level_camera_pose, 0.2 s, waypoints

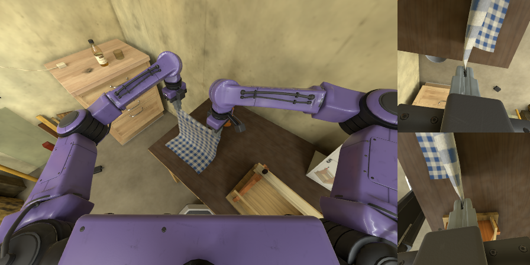R 75 465 308, 0 100 0, 65 0 76, 2. L -102 464 458, 0 100 -1, -66 -1 -76, 2. Base. Head 0 56. Camera 710, 0 83 56, 100 0 0
R519616327500600500565500576002 L475616365500600499434499424002 B500500500 E500500

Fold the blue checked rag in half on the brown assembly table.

R525625334501600500565500576001 L481625372500600500434500425001
